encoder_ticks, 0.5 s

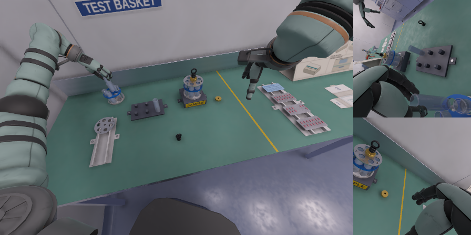R joints 134 63 -99 115 -121 82 -121, 527 -99 230, 0 0 -100, 100 0 0, 81, tips 13 -10 103, 18 89 104, 3 90 105. L joints 67 70 -16 47 147 -128 -55, 581 486 154, 28 0 -96, 0 100 0, 19, tips 13 -24 104, 17 -55 105, 3 -55 105. Torso joints 161. Base. Camera 197 23 465, 57 19 -80, 24 -97 -6
3572,2768,922,3356,673,2978,677,81,13,-10,103,18,89,104,3,90,105,2808,2847,1861,2583,3721,594,1417,19,13,-24,104,17,-55,105,3,-55,105,161,0,0,2048

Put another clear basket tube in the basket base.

3572,2767,922,3356,673,2978,677,81,13,-10,103,18,89,104,3,90,105,2735,2817,1891,2597,3662,663,1344,4,14,-31,102,17,-50,104,3,-52,104,161,0,0,2048
